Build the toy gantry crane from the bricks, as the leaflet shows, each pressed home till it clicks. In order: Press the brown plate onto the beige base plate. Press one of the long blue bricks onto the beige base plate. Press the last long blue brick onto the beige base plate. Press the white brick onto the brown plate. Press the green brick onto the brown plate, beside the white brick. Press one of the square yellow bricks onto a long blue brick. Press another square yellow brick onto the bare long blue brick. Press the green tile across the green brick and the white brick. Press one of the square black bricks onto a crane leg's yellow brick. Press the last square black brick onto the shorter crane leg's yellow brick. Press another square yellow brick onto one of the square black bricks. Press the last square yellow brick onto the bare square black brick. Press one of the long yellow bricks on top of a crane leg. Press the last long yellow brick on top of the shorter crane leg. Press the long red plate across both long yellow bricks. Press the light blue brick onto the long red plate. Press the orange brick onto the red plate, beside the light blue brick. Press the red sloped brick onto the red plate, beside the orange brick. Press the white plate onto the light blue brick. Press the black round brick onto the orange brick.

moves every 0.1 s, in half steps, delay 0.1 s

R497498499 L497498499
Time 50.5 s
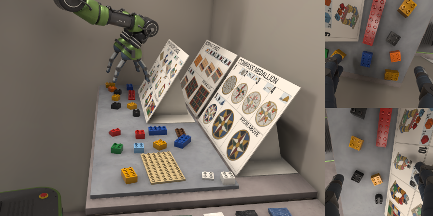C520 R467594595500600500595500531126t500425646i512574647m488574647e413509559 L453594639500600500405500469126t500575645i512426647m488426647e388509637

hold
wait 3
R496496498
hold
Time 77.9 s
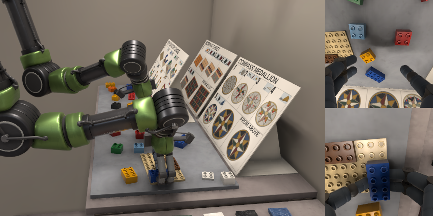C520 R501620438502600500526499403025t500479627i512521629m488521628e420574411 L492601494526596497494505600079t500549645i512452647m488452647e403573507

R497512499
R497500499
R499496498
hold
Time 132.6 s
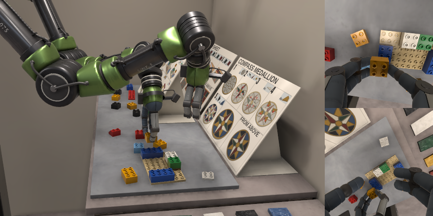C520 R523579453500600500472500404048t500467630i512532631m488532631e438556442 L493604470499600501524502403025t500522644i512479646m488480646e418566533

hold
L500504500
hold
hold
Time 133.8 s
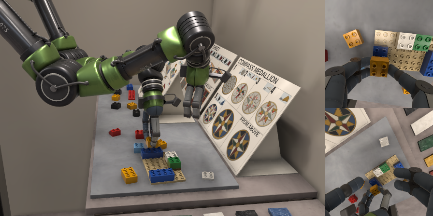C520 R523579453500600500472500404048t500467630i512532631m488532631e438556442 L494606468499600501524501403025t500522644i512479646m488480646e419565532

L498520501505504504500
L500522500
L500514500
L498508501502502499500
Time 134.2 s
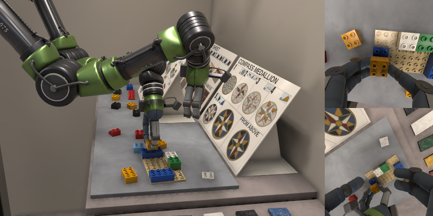C520 R523579453500600500472500404048t500467630i512532631m488532631e438556442 L494609468497600503522504403025t500522644i512479646m488480646e420564531

L497504502
L495512503
L496522505
L496524505
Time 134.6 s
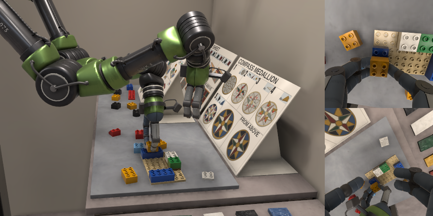C520 R523579453500600500472500404048t500467630i512532631m488532631e438556442 L494610468498600504522504402025t500522644i512479646m488480646e420564531

hold
L498510504
L498502501
L498500501
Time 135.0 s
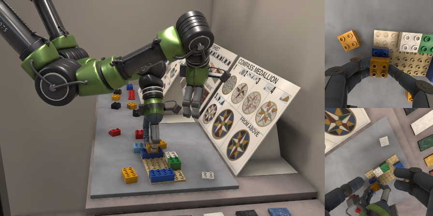C520 R523579453501600500472500404048t500467630i512532631m488532631e438556442 L494611468498600504522504402024t500522644i512480646m488480646e420564531

hold
hold
hold
hold
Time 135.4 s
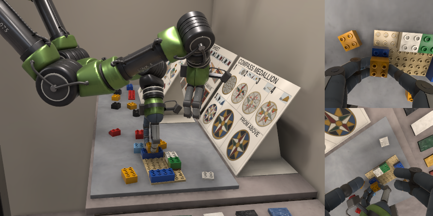C520 R523579453500600500472500404048t500467630i512532631m488532631e438556442 L494611468498600504522504402025t500522644i512480646m488480646e420564531

L497500502t500485495i500513495m500514495
L497498502t500499500i500501500m500501500
L497496502t500501500i500499500m500499500
L498492501t500502500i500498500m500498500
L499478503t500503500i500497500m500497500
L498462508500498500500t500503500i500497500m500497500
L492450536500494500500
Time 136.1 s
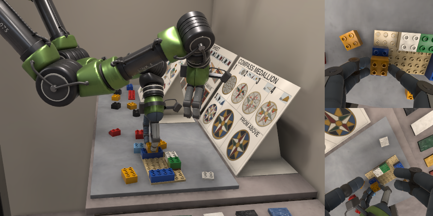C520 R523579453500600500472500404048t500467630i512532631m488532631e438556442 L494609468498600504522504402032t500525644i512476646m488477647e420564531

R496498505 L487450570497490499500i500497500m500496500
R490500518498498501500 L480466612497484499500t500502501i500497500
R483506537498494501500 L474484639500482500500m500497500
R471512563500488500500 L472496655500480500500
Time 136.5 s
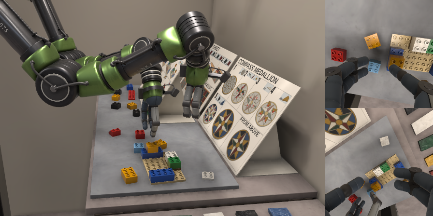C520 R522579454500600500472500404048t500467630i512532631m488532631e438556443 L492602481498600502528503404038t500528645i512473646m488473647e416567536

R460518584500482500500 L472500659500480500500
R449522607500478500500 L472500659500480500500t500501500
R443526620500474500500 L471502657500482500500
R440528630500472500500 L471502657500482500500
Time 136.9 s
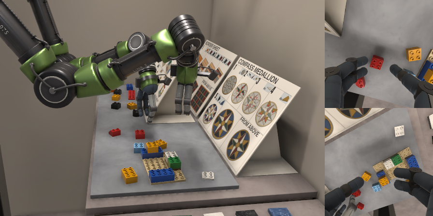C520 R516583470500600500483500401048t500467630i512532631m488532631e434559448 L488601509498600501540502408040t500529645i512472646m488472647e405573549

R437530634500472500500 L472502659502480499500
R437530634500472500500 L472502659503480501500
R436530632503472501500 L472502659503480501500
R438528631503472501500 L471502657500480500500
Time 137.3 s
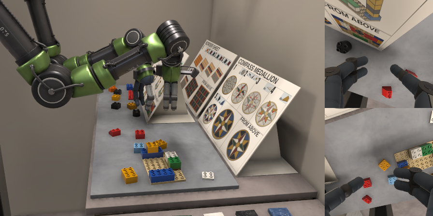C520 R506588493500600499500499400048t500467630i512532631m488532631e427563457 L484602537499600501550502414040t500530645i512472646m488472647e395576556

R438530631503472501500 L473502656500480500500
R437530634500472500500 L473502656502480499500
R436530632500472500500 L474500658502480499500
R437528634502472499500 L472500659502480499500
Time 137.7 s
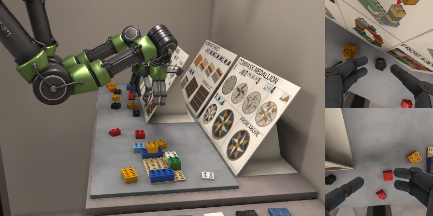C520 R495594517500600499517499401048t500467630i512532631m488532631e423564465 L479602564499600500560501420040t500530645i512472646m488472647e390576560

R438528631503472501500 L472500659502482499500
R438528631503472501500 L473502656503482501500
R438528631500472500500 L473502656503482501500
R438530631502472499500 L473502654501480502500
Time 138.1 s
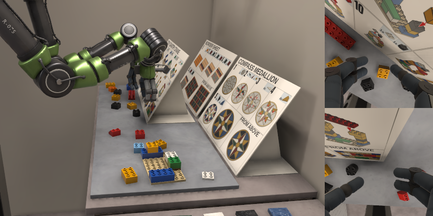C520 R485599540500600500534500406048t500467630i512532631m488532631e421562475 L475602592499600500569500428040t500530645i512472646m488472647e392576564

R438530631502472499500 L475500648502482499500
R439530625503474501500 L478498627502484499500
R442528619503474501500 L481498602502488499500
R452532596502478499500 L488498567502490499500
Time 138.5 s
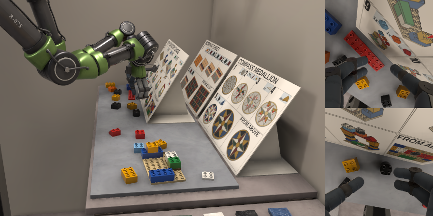C520 R475605564500600499549500413048t500467630i512532631m488532631e421557487 L471603617500600499577500436040t500530645i512472646m488472647e396574572

R463534573502482499500 L493498542
R477534543502488499500 L496498519
R488526522503492501500
R494516506
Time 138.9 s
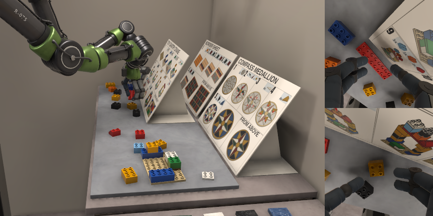C520 R469611577500600500558500419048t500467630i512532631m488532631e422550497 L470603625500600500579500438040t500530645i512472646m488472647e398573577

hold
hold
hold
hold
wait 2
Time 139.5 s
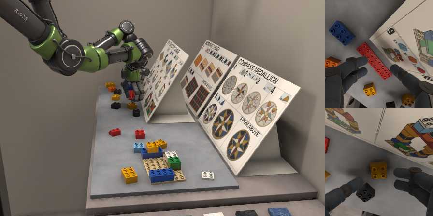C520 R469612577500600500559500419048t500467630i512532631m488532631e422550497 L470603625500600500579500438040t500530645i512472646m488472647e398573577

L497498495
hold
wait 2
R499520498t500504500i500496500m500496500 L499496498
R500542500499498498500t500505500i500495500m500495500
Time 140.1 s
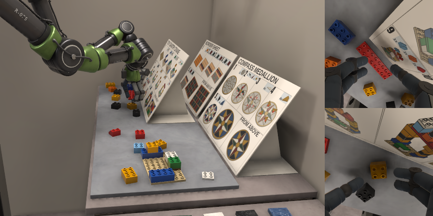C520 R469612577500600500559500419048t500467630i512532631m488532631e423549497 L470603624500600500579500438040t500530645i512472646m488472647e398573576

R499548498t500505500i500495500
R499538498t500505500i500495500m500495500 L499498498
Rt500505500i500495500m500495500
Rt500505500i500495500m500495500
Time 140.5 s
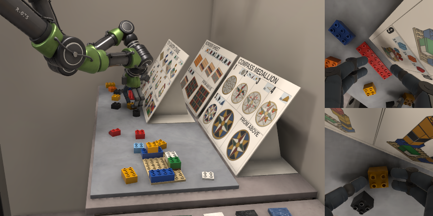C520 R469620577500600500560500420037t500472630i512527631m488527631e423548499 L470603624500600500579500438040t500530645i512472646m488472647e398573576

R496500498t500505500i500495500m500495500
Rt500505500i500495500m500495500
Rt500501500i500499500m500499500
Rt500509495i500494497m500494497
Rt500517489i500488493m500488493
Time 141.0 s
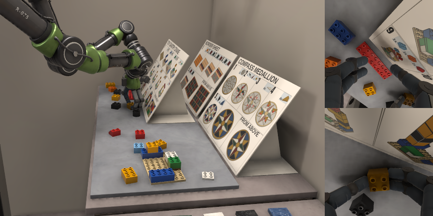C520 R469621577500600500560500420028t500477630i512522631m488522631e424548499 L470603624500600500579500438040t500530645i512472646m488472647e398573576

R499496498t500522485i500483491m500483491 L497498499500498500500
R499482498500502500500t500520487m500484492 L489498509500494500500
R500464493500506500500m500483492 L478498525500488500500
R505444473500516500500i500483492 L465498550500480500500
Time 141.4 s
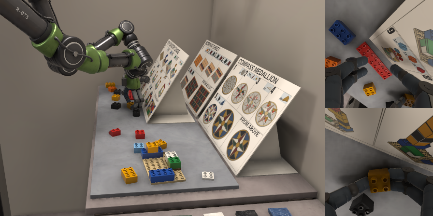C520 R469620577500600500559500420025t500480627i512522630m488522630e423548499 L470603625500600500579500439040t500530645i512472646m488472647e398573577

R510434449500530500500 L456496573500472500500
R519440413500542500500 L463496599501464502500
R526452383500552500500 L483496617501458502500
R531470360500556500500 L532496612501454502500
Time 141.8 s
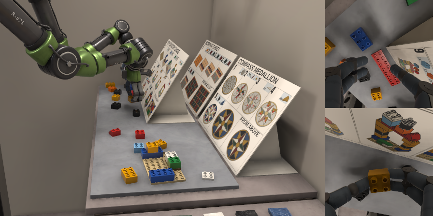C520 R471610570500600500547500412025t500480627i512522630m488522630e420556491 L464603637500600499588500452040t500530645i512472646m488472647e397573580

R532484352500558500500 L577496593502454499500
R534494351500558500500 L614498568502454499500
R534498351498558501500 L628498550502454499500
R534498351498558501500 L618504534502458499500
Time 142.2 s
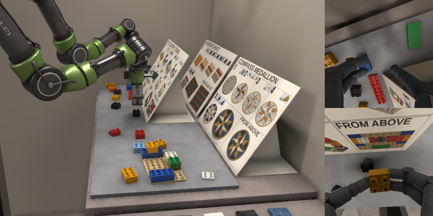C520 R476606546500600501514501401025t500480627i512522630m488522630e412567474 L474603654499600499598500478040t500530645i512472646m488472647e406567592

R533498349498556501500 L600512524503464498500
R531498351499556498500t500518490 L568522514503474498500
R532498352499556498500 L540524508503482498500
R532498352497558499500 L517518501
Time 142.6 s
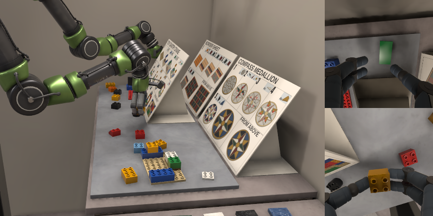C520 R482606520500600501480501402025t500480627i512522630m488522630e405572462 L492605660499600499600501501040t500530645i512472646m488472647e416560597

R534498354497558499500 L506508499502496499500
R534500351497558499500
R534500351499556498500
R534498351499556498500
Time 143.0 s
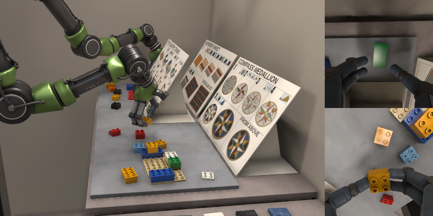C520 R489606491500600500443500418025t500480628i512522630m488522630e399575452 L495608660500600500600500505040t500530645i512472646m488472647e418560597

R532498352498558501500
R534498354498558501500
R535500353497558499500
R535500356497554499500
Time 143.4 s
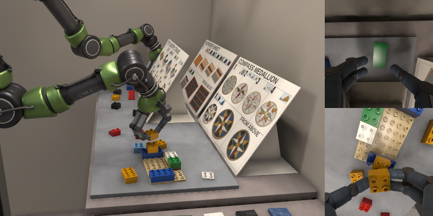C520 R494606468500600501421500439025t500480628i512522630m488522630e398575449 L495608660500600500600500505040t500530645i512472646m488472647e418560597

R531504365497552499500
R526510387499544498500
R520520412499536498500
R512524443499526498500
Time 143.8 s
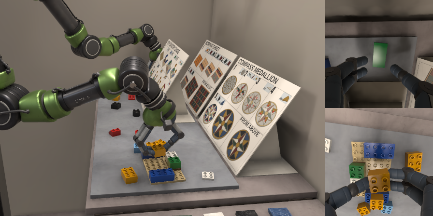C520 R500606445500600500406500466025t500480628i512522630m488522630e400575445 L495608660500600500600500505040t500530645i512472646m488472647e418560597

R505522471497516499500
R501514487
hold
R499502498t500518491i500482491m500483491
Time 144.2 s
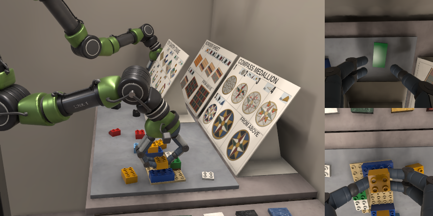C520 R501610437500600500402500478025t500480628i512522630m488522630e400575444 L495608660500600500600500505040t500530645i512472646m488472647e418560597

hold
hold
hold
Li500499500
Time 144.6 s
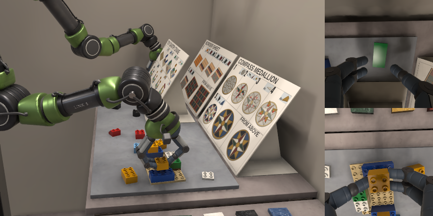C520 R501610437500600499402500478025t500479628i512521630m488521630e400575444 L495608660500600500600500505040t500530645i512472646m488472647e418560597

Lt500506502i500493502m500493502
Lt500521504i500478504m500479503
Lt500536502i500466502m500468502
Lt500537499i500466499m500462498
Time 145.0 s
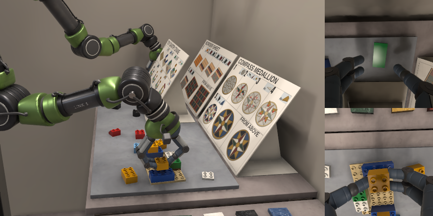C520 R501611437500600499402500478025t500479628i512521630m488521630e400575444 L495608660500600500600500505064t500541648i512459650m488460650e418560597

Li500474497m500472497
Lt500514497i500484497m500484497
hold
Lm500498499
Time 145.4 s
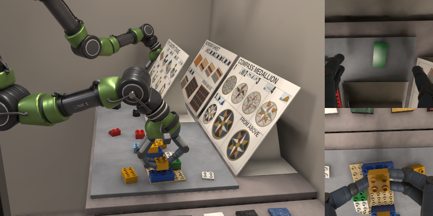C520 R501611437500600499402500478025t500479628i512521630m488521630e400575444 L495608660500600500600500505126t500573646i512428647m488427647e418560597

Lt500497499i500503499m500503499
R501508497499500503500 Lt500488500i500512500m500511500
R501516497499498506500 Lm500511500
R501518497 Lt500489500i500511500m500511500
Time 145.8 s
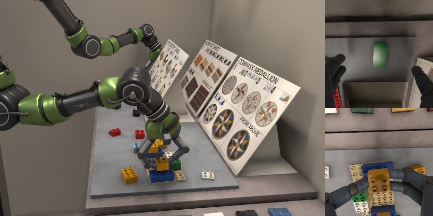C520 R501611437499600499402499478025t500479628i512521630m488521630e400574444 L495608660500600500600500505116t500568646i512434647m488434647e418560597

R501514497499498503500 Lt500490499i500510499m500510499
R499510498 Lt500489499i500510499m500511499
R497506499 Lt500489500i500511500m500511500
R494512499 Lt500488499i500512498m500512498
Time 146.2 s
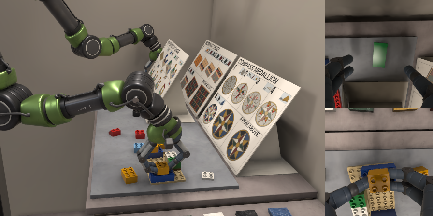C520 R502614437498600498403497477025t500479628i512521630m488521630e402574444 L495608660500600500600500505088t500553645i512448646m488448646e418560597

R494522499 Lt500487494i500512494m500513493
R494524499 Lt500488490i500512489m500513489
Lt500488487i500511488m500511488
R496510498 Lt500492498i500506499m500505499
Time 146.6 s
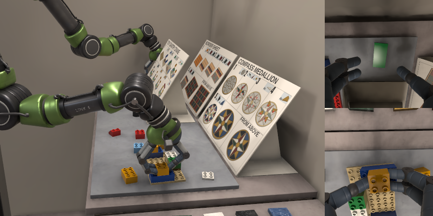C520 R502615437499600498403498477025t500479628i512521629m488521629e401574444 L494608660500600500600500505059t500539639i512462639m488463638e418559597

R497502499 Lt500498497i500502497m500501497
Lt500498499i500502499m500501499
R497502499 Lt500488493i500510495m500510495
Lt500498496i500501497m500501498
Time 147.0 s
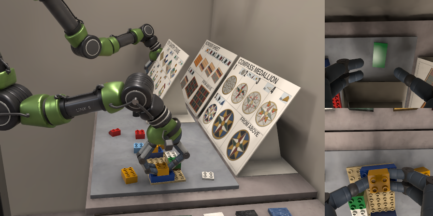C520 R502615437498600498403498477025t500479628i512521630m488521629e401574444 L495608660500600500600500505049t500534634i512467635m488467634e418560597

Lt500493497i500505498m500505498
Lt500505499i500497498m500497498
Lt500504499i500498498
R496512498499500503500
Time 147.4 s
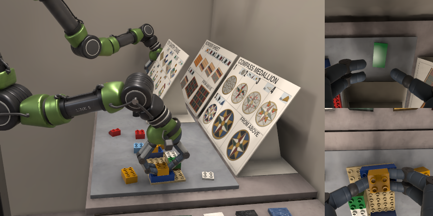C520 R502615437498600498403498477025t500479628i512521630m488521629e401574444 L495608660500600500600500505041t500529630i512471632m488471632e418560597

R494522499
R494526499500500504500
hold
R496514498t500519488i500484493m500484493
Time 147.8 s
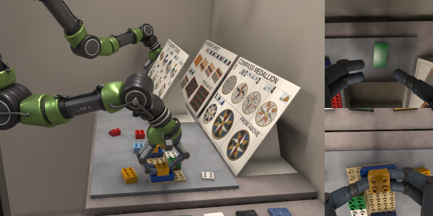C520 R502615437498600498403497477025t500480627i512521629m488522629e402574444 L494607660500600500600500505046t500533630i512469631m488469631e418559597

R496504498
R496500498
hold
hold
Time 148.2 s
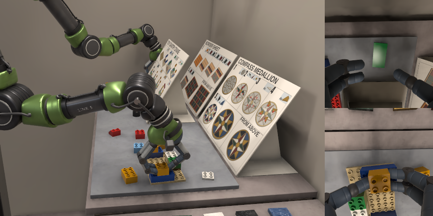C520 R502615437496600498403496477025t500480627i512522630m488522630e402574444 L495608660500600500600500505046t500533630i512469631m488469631e418560597

hold
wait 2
R499500498t500516491i500485494m500486494
R499498498t500507497i500493498m500494498
R499496498t500499500i500500501m500500501
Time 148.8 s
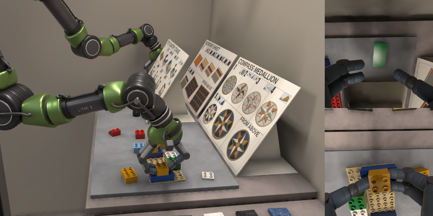C520 R502615437496600498403495477025t500480627i512522630m488522630e402574444 L495608660500600500600500505046t500533630i512469631m488469631e418560597

R499492498t500498500i500501500m500501500
R499470498t500497500i500503500m500503500
R499450498t500497499i500504499m500504499
R499452498t500497499
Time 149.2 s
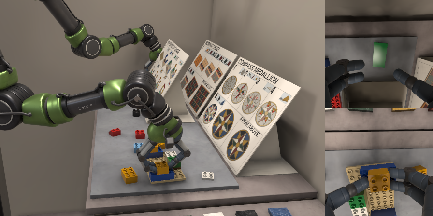C520 R502611437496600498403496477032t500476627i512525630m488525630e403574444 L495608660500600500600500505046t500533630i512469631m488469631e418560597

Rt500497500i500503500
Rt500497501m500502500
Rt500497502m500501501
Rt500498502
Rt500502502i500496501m500496501
